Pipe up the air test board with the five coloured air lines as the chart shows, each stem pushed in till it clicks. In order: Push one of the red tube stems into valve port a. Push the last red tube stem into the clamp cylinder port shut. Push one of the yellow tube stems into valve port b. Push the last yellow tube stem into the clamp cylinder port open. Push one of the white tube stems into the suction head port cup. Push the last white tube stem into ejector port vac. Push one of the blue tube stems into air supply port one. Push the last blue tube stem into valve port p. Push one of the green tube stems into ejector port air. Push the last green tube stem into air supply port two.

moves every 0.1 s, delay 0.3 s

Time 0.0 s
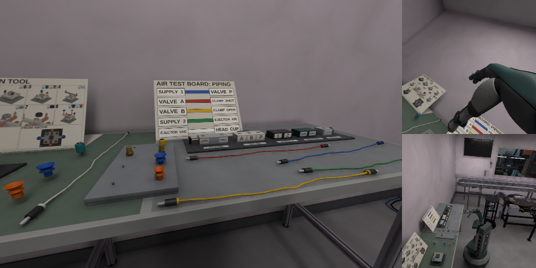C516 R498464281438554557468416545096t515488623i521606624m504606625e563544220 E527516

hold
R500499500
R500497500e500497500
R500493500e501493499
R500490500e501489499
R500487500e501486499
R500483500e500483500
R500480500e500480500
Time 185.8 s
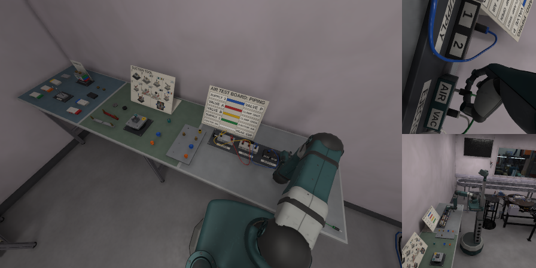C555 R648716357589540522485481597002t517534607i524555608m506545562e603608313 E518555

R498502498505501504500t506516489i502483488
Rt507518488i504482488
Rt507520486i505481486
R500501501i505481486
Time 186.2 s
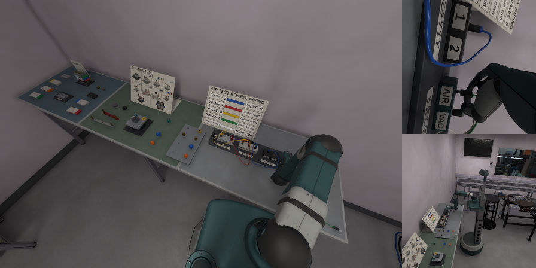C555 R646717356586545523490470595002t516533607i519555608m506545562e604610313 E518555

R500501501501500500500
hold
hold
R499504502
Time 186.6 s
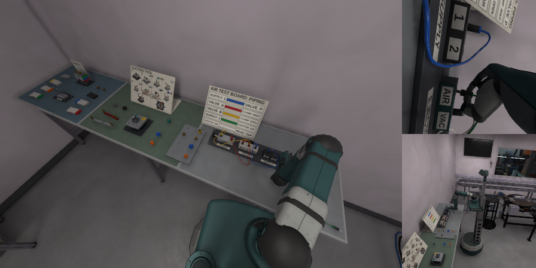C555 R646717356586546523490470595002t516533607i519555608m506545562e604610313 E518555

R499507502
R499509501
R499510501
R499512501
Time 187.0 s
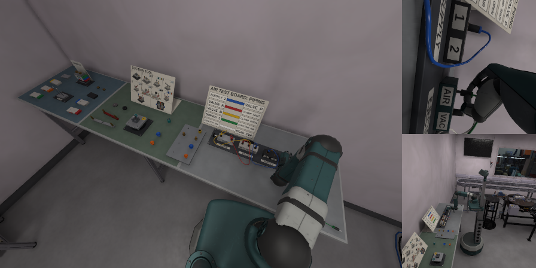C554 R646717356586545524490469595002t516533607i519555608m506545562e604610313 E518555

R499513500t505519487i505480485
hold
hold
hold
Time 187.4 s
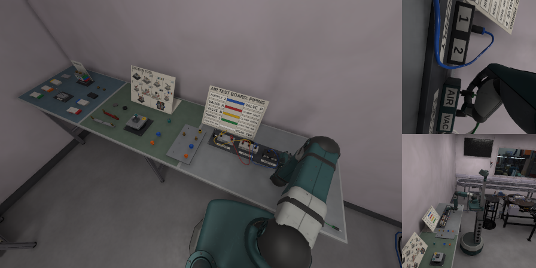C554 R647719356586545524490469595002t515534607i519556608m506545562e604612314 E518555

hold
hold
hold
hold
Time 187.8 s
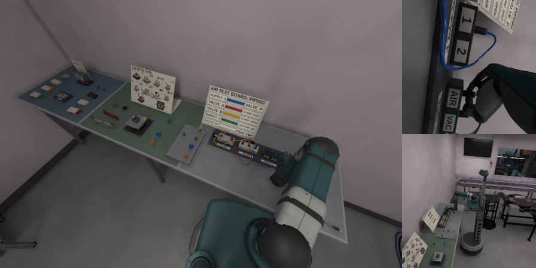C555 R646720356586545524490469595001t513535606i518556608m506545562e604613313 E518555

hold
R500502501
R500500502
R500498502
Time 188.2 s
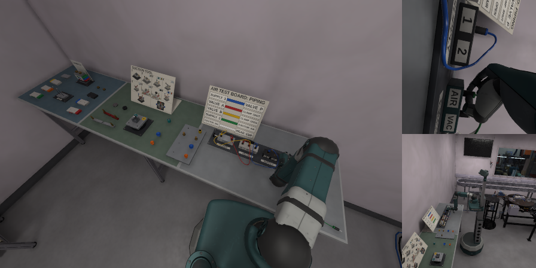C555 R646720356586545524490469595001t513535606i518556608m506545562e604614313 E518555

R500496502
hold
hold
R500499501
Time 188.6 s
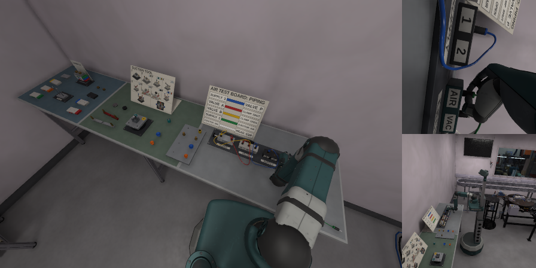C555 R646720356586546523490469595001t514534607i519556608m506545562e604613313 E518555

R500502500
R500504499
R499506499
R499508499
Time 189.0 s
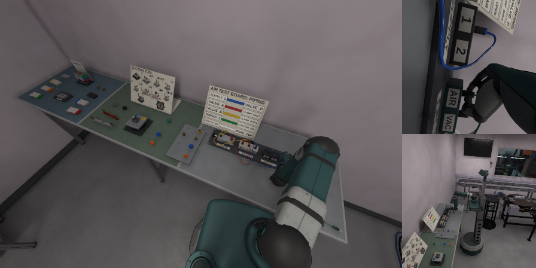C555 R646720356586545524490469595001t514534607i519556608m506545562e604613313 E518555

R499510499
hold
hold
hold
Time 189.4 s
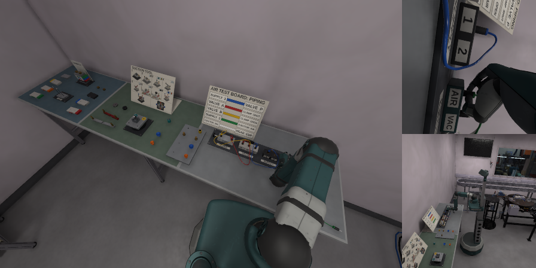C555 R647721356586545524490469594001t513535606i518556608m506545562e604614313 E518555

hold
R500505501
R500502502
R500500502
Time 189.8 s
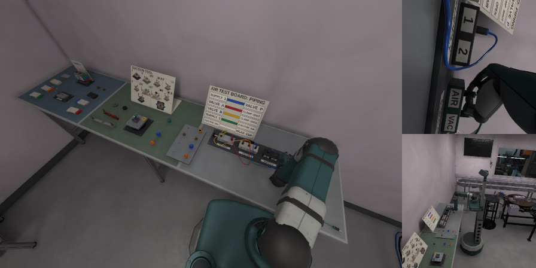C554 R647721356586545524490469594001t512535606i518556608m506545562e604614313 E518555

R500498502
R500498501
hold
hold
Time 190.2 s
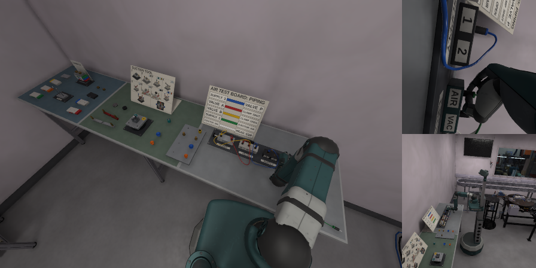C555 R646720356586546524490469595001t513535607i519556608m506545562e604613313 E518555

hold
Rt503510494i502489493
Rt499500500i500499500
Rt499498500i499502500
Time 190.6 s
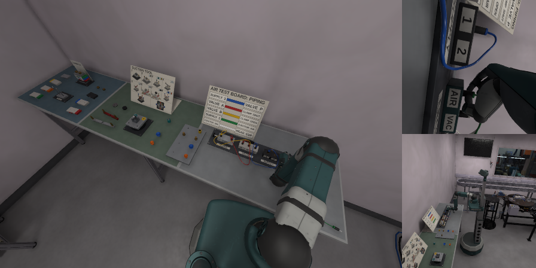C555 R646720356586546523490470595001t514534607i519556608m506545562e604613313 E518555

Rt500495500i498504500
Rt501491500i498511499m500499503
Rt503491501i498511499m500499506
R500500500t504498499i499506499
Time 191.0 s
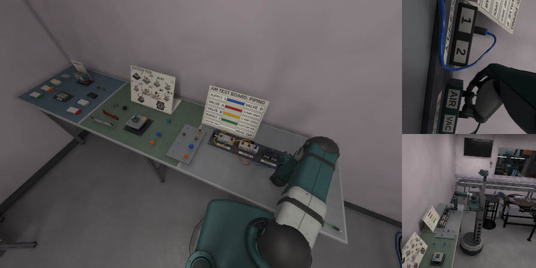C555 R646720356586545524490469595004t513533607i519557609m506545562e604613313 E518555

Rt503502499i500501500m500500506
Ri500499500m500500506
Ri500499500m500499505
hold
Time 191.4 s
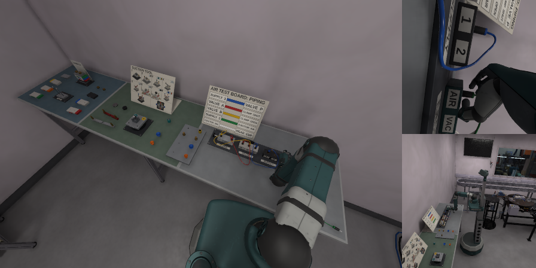C555 R646720356586545524490469595015t516525607i517567608m506544568e604613313 E518555

hold
Rm500500501
R495497499
R487491496500498500500
R485484489499499501500
R489478480499501502500
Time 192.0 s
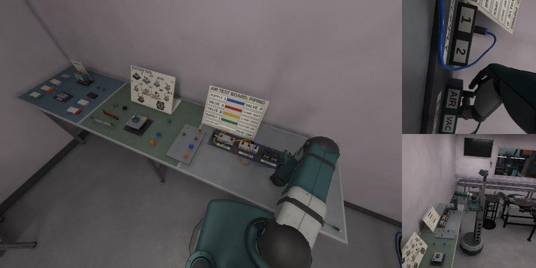C555 R646720356586545524490469595012t517528606i517566608m506543574e604613313 E518555

R499481469498504503500
R511490459497508504500
R520498453496511506500
R523502450496512507500
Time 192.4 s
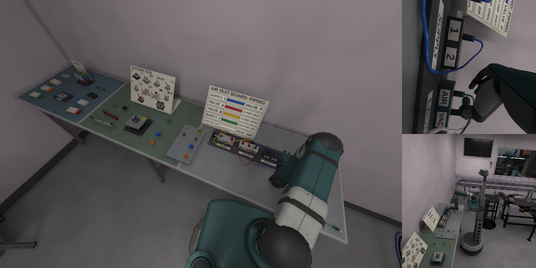C555 R641714351585547524490470595012t517528606i517566608m506543574e603606313 E518555

R523503450496512507500
R523504451496513508500
R524503451496513509500
R524503450496514510500
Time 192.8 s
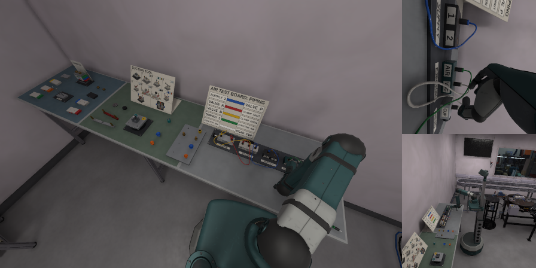C555 R647712333583555510505474596012t517528606i517566608m506543574e611599305 E518555

R524503450496514510500
R523504451496514511500
R523503451497514510500
R524503450498515510500
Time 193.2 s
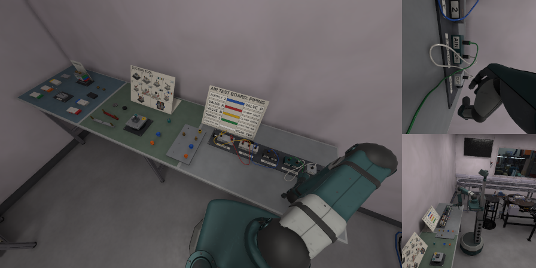C555 R656714312576565492526481595012t517528606i517566608m506543574e619594293 E518555

R524504450498515509500
R524504449498514509500
R523505450499514508500
R523506451500514508500
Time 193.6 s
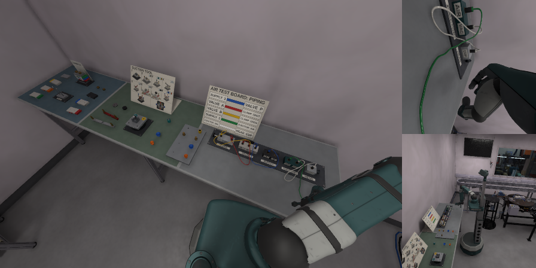C555 R664716291562575475547490588012t517528606i517566608m506543574e625588279 E518555

R520509457500512507500
R515512466500509505500
R509511478499505503500
R504505490499502501500
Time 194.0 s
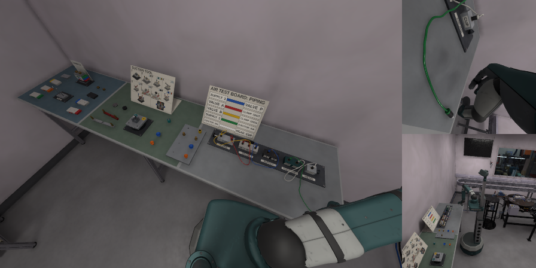C555 R673719270546581463565498576012t517528606i517566608m506543574e629586265 E518555

hold
R500500499
hold
R502505499
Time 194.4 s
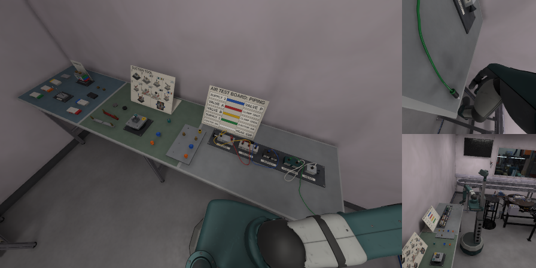C555 R677723261538583459571502571012t517528606i517566608m506543574e630588258 E518555

R504513499
R504519498500501500500
R503520499
R502518500
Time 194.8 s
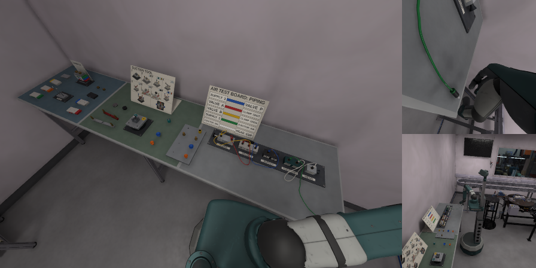C555 R678723260538583459571502570012t517528606i517566608m506543574e631589258 E518555

R501515500
R500510500
hold
Ri500501501
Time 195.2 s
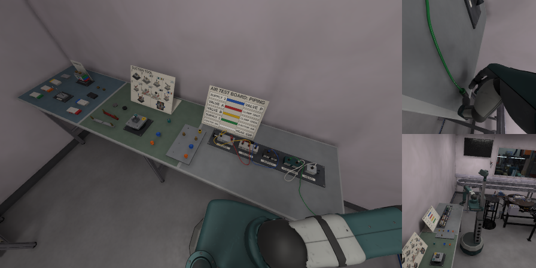C555 R679731260538583459571502570012t517528606i517566608m506543574e633597258 E518555

R499503500
hold
Rt501505500i501496501
hold
hold
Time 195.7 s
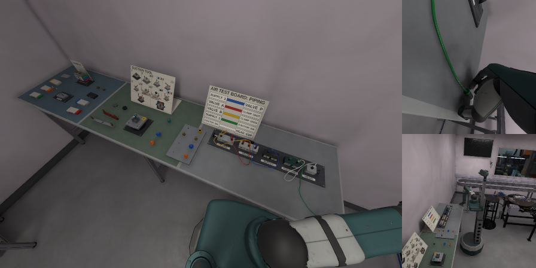C555 R680733260538583459572501570012t517528606i517566607m506543574e633599258 E518555

Ri500496501
R498503499t500502500i500496501
Rt500498500i500496501
Rt500496500i500495500
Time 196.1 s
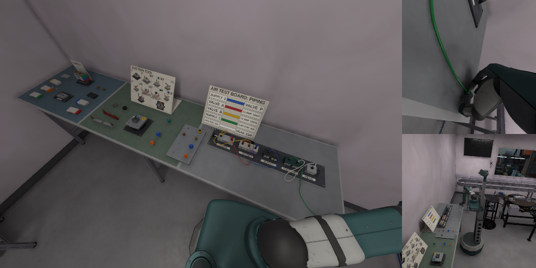C555 R680733260538583459572501570006t518532606i518563607m506543574e633599258 E518555

hold
Ri500496500
Ri500496501
hold
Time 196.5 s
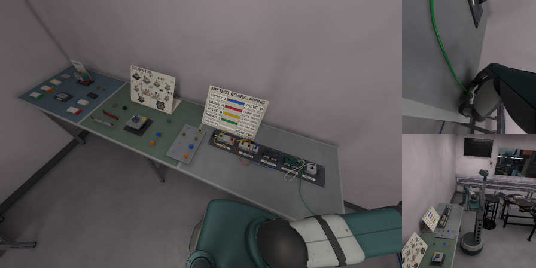C555 R680733260538583459572501570006t517530606i518559607m506543574e633599258 E518555

Ri500501501
Rt501509497i501495497m500500498
Rt502517492i503488492m500500497
Rt503521489i504483488m500500497
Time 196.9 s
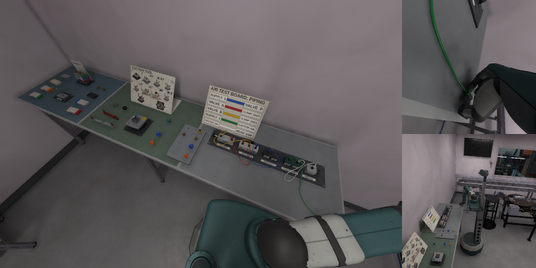C555 R680733260538583459572501570006t517529606i519555607m506543574e633599258 E518555

Rt502519490i504482488m500500497
Rt502520489i504480487m500500497
Rm500500497
Rm500500497
